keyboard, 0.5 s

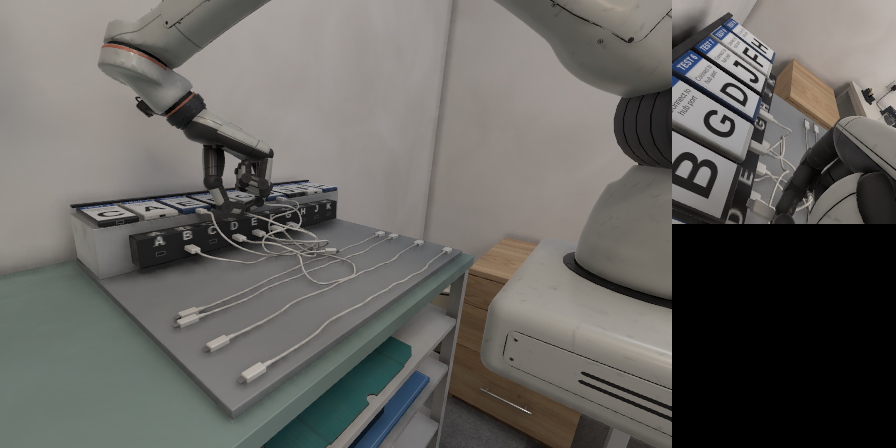R -167 157 606, 11 99 -1, 78 -8 62, 0, tips 23 58 156, 27 74 158, 9 64 89, -15 61 79, -32 60 72. Base. Camera 254, 1 27 96, 100 -5 0

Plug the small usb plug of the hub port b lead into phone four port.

> a5 r1 w4 thumb -1 -9 6 index -2 8 6 little -1 0 -1
